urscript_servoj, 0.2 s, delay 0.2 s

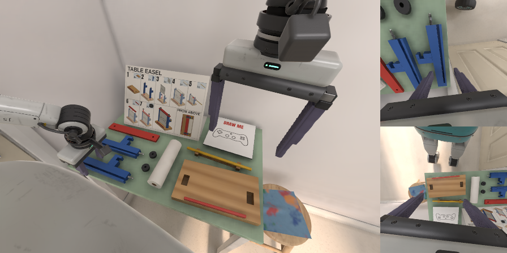R joints 117 6 -87 89 -63 96 -95, 370 41 321, 0 0 -100, 0 100 0, 128. L joints 26 110 -60 135 -114 70 -37, 210 505 62, -8 33 -94, -98 -22 0, 66. Torso joints 331. Base. Camera 141 41 543, 62 35 -70, 49 -87 0
servoj([2.0479, 0.1049, -1.5194, 1.5470, -1.0969, 1.6741, -1.6617]) # right
rq_move(0) # right
servoj([0.4591, 1.9251, -1.0519, 2.3603, -1.9967, 1.2216, -0.6432]) # left
rq_move(124) # left
set_torso([0.331])
set_base([0.000, 0.000, 0.0000])

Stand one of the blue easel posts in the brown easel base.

servoj([2.0472, 0.1035, -1.5201, 1.5449, -1.0973, 1.6741, -1.6626]) # right
servoj([0.4445, 1.8942, -1.0603, 2.3398, -2.0262, 1.2164, -0.6392]) # left
set_base([0.000, 0.000, 0.0002])
